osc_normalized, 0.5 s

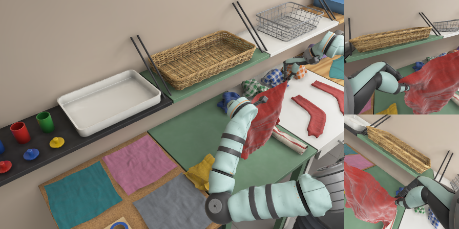R 487 -115 355, -2 29 -96, 100 6 0, 0, tips 11 35 105, 17 40 105, 2 41 106. L 487 116 305, 0 -61 -80, -100 1 -2, 0, tips 14 -32 106, 19 -40 105, 7 -40 107. Base. Camera -69 796 1028, 64 -42 -65, -58 -81 -4

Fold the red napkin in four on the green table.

[-0.037, -0.068, -0.132, 0.034, -0.001, -0.015, 1.00, 0.000, 0.000, 0.000, 0.000, 0.000, 0.000, 0.000, 0.000, 0.000, -0.037, 0.000, 0.153, 0.301, 0.009, -0.058, 1.00, 0.000, 0.000, 0.000, 0.000, 0.000, 0.000, 0.000, 0.000, 0.000, 0.000, 0.000, 0.000]
